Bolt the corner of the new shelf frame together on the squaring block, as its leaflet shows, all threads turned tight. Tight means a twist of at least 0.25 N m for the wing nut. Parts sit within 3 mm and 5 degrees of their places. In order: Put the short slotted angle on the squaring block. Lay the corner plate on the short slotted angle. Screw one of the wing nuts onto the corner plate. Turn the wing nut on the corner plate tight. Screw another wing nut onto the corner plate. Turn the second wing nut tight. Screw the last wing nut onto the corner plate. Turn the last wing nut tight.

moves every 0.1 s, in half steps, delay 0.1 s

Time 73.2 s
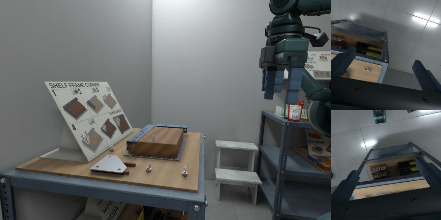C509 R597507431500600500486500401110e643467488 L567510364500600500486500401110e611469304

hold
B504500500
B513499498
B527497497
B540496495
B551495494
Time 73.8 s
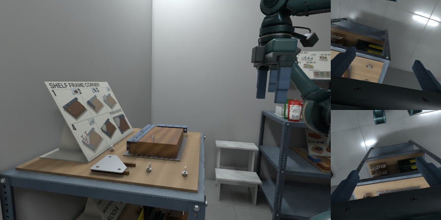C509 R591507433500600500485500401110e639467489 L560510366499600500486500401110e605469305

B558494493
B563494493
B565494493
B563494493
B558494493
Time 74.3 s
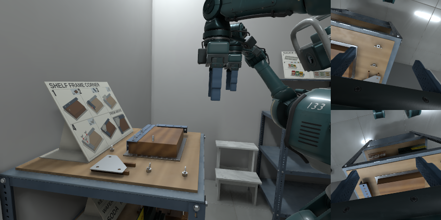C509 R560507442500600500482500402110e611467497 L528510377500600500483500401110e574469314

B550495494
B539496495
B528498496
B514499498
hold
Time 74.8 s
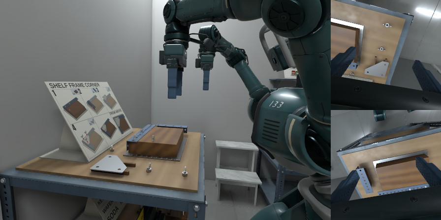C509 R540507450500600500481500402110e590467505 L506510385500600500481500402110e548469322

hold
hold
hold
hold
hold
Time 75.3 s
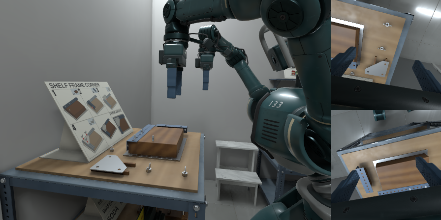C509 R540507450500600500481500402110e589467505 L507510385500600500481500402110e548469322

R477528534500500500460 L459526483500466500500
R454558568500500500460 L417552469500430500500
R442574584500500500460e489546547 L394568461499414498500e470522511
R443572582500500500460e491542540 L398566460500414500500e462532512
R447568581500500500468e492542536 L402562459501414502500e450548507
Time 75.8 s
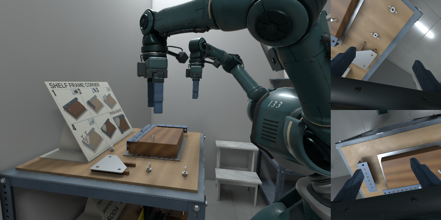C509 R530521465500600500481500402081e587476513 L488522377500600500536500407110e541474324

R443568582e489544533 L398564460500414500500e445556510
R444570584501500502500e488542529 L396566460498414501500e445558519
R445570581e489542524 L398566460498414501500e448558528
R447572581e485540519 L400564459499414502500e449564538
R451568573e484536515 L405560464499420502500
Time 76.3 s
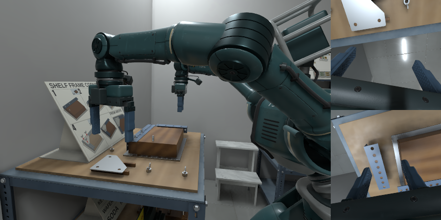C509 R516539487500600500481500402058e583487520 L461539366501600500591499459110e527490330

R468544545e490522509 L441538476501450502500
R488516516 L479514492501482502500
R500498500501502502500
hold
R500500500
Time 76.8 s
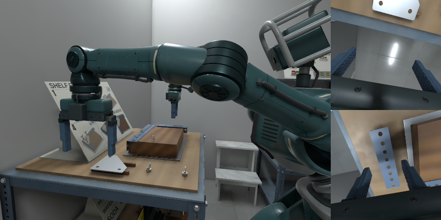C509 R512545493500600500480500402058e582490521 L454544363500600500598500481110e523495335

R502504499
R502526499
R502548499e494532514
R502552499
R502542499
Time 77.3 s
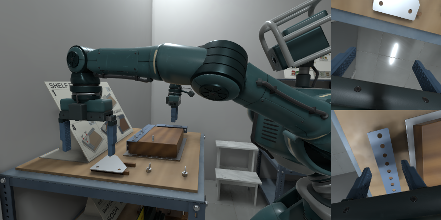C509 R512553493500600500480500402058e581495524 L454544363500600500598500481110e523495335

R500530500 L500498500
R500524500
R500514500
hold
hold
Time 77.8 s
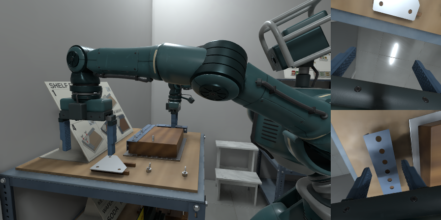C509 R512558493500600500480500402058e580497524 L454543363500600500598500481110e523495335

R500500500499500498470
hold
hold
hold
hold
hold
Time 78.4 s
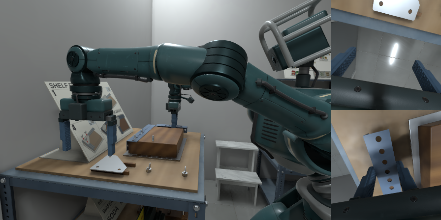C509 R512558493501600500480500402040e580497524 L454544363500600500598500481110e523495335

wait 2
R500468500
R500434500
R499418496501502502500
R498424492501508502500
R490440482500528500500e493468477
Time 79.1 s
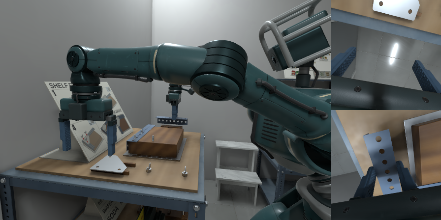C509 R512544492500600500477500403040e581492522 L454544363500600500598500481110e523495335

R484458469500550500500e482466470
R477478453500572500500e474468462
R472492442500588500500e468470457
R468498436500596500500e465472452
R468498436500600500500e466472450
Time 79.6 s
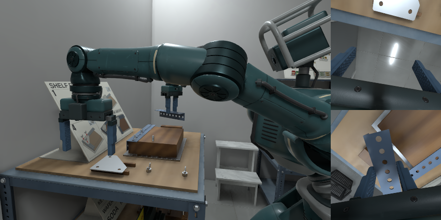C509 R507538481500600501428501431040e576486515 L454544363500600500598500481110e523495335

R470498436498600501500e467474447
R470500436500600500500e468474443
R468500436500598500500e465486446
R468500436500600500500e463496448
R471500438500600500500e467494445
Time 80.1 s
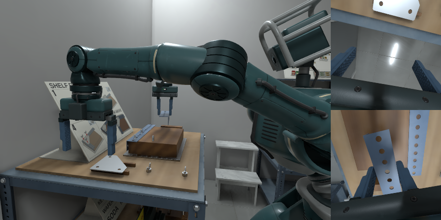C509 R499538464500600500401500514040e566479500 L454544363500600500598500481110e523495335

R470498436500600500500e469492440
R470498436500598500500e466500443
R470500436500598500500e467504441
R469500438500600500500e470504436
R468498436500600500500e471512438
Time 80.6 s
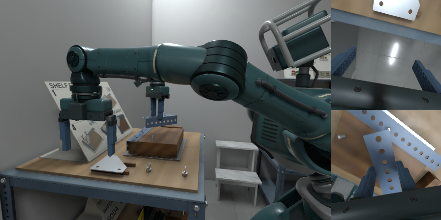C509 R490538448500600500450500586040e557479485 L454544363500600500598500481110e523495335

R471502438500598500500
R472506444500592500500e472522448
R484504467500560500500e481518472
R495502489
hold
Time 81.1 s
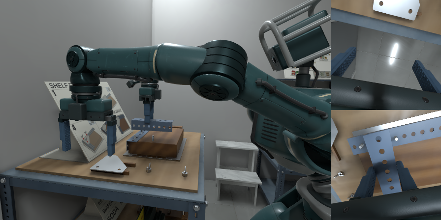C509 R484539435500600501519499598040e550483471 L454544363500600500598500481110e523495335

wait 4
R502498499
hold
hold
R500498500
hold
R509498483
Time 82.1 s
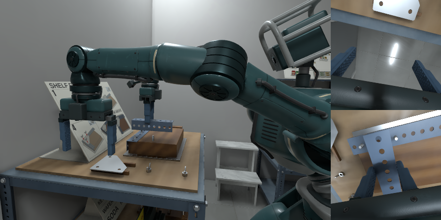C509 R484539435500600500519500598040e550483471 L454544363500600500598500481110e523495335

R524500455
R533502436500502500500
R535506435
R529512450
R519520467
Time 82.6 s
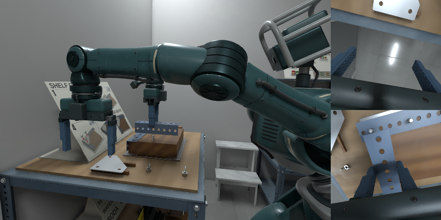C509 R491540422500600500520500598040e552481467 L454544363500600500598500481110e523495335

R510526484
R506528498
R504526505
R502520506
R499518504
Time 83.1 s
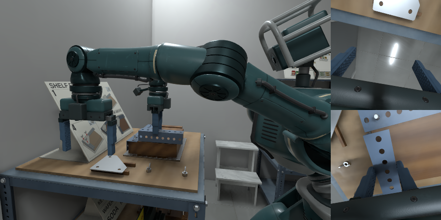C509 R493546420500600500520500598040e551482467 L454544363500600500598500481110e523495335

R499516504
R501512502
hold
R500500500
hold
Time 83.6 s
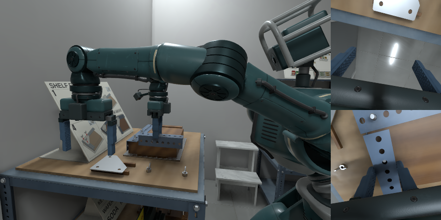C509 R493550420500600500520500598040e550483468 L454544363500600500598500481110e523495335

hold
R500500500
hold
R500504500
R500506500
R500508500
R500508500
R500508500
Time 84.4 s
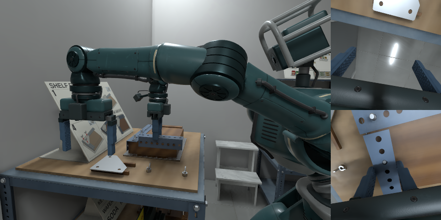C509 R493551420500600500520500598040e550483468 L454544363500600500598500481110e523495335

R500508500
R500508500
R500510500
hold
R500502500
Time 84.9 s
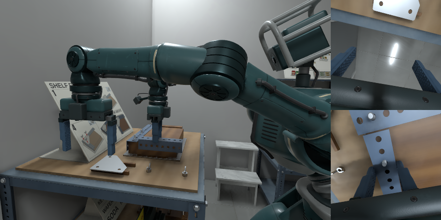C509 R493554421500600500520500598040e549484468 L454544363500600500598500481110e523495335

hold
hold
R500500500500500500512
hold
hold
hold
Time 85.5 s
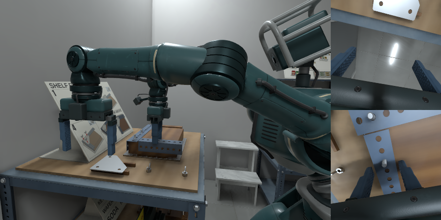C509 R493554421500600500520500598052e549484468 L454544363500600500598500481110e523495335

R503486503500496500500
R509460508500492500500
R518446519500478500475
R534456538502460499500e529472541
R551472558502440499500e537474568
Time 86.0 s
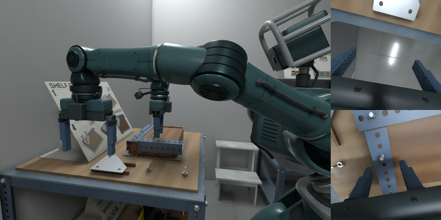C509 R495548422500600500512500599050e552481471 L454544363500600500598500481110e523495335

R564488573500424500500e542484592
R571496581499414498500e546496605 L505500524
R573500582499410498500e550506604 L511502565
R576502584499408498500 L518506595
R575502584500410500500 L520516601
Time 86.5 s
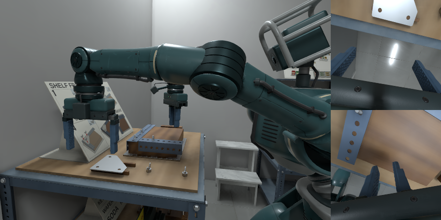C509 R513544443500600500440500580027e566479500 L455544372500600500598500481110e523494340

R574500584502410499500 L518534587
R574500584502410499500e568534588 L516556573
R557500564501430498500e557528564 L511552549
R530500531501464498500 L504528522
hold
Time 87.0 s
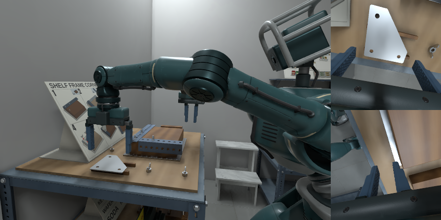C509 R530544462500600500402500521027e580486518 L459554391500600500598500481110e521497347

R500500500
L500498500
hold
hold
L500498500
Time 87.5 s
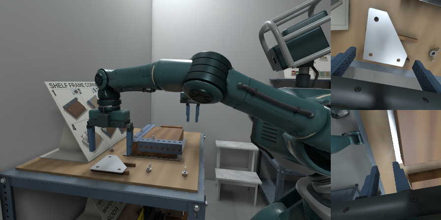C509 R530544462500600501402500519027e580486518 L459554391500600500598500481110e521497347

hold
hold
hold
L501522498
L503544495
L500550494
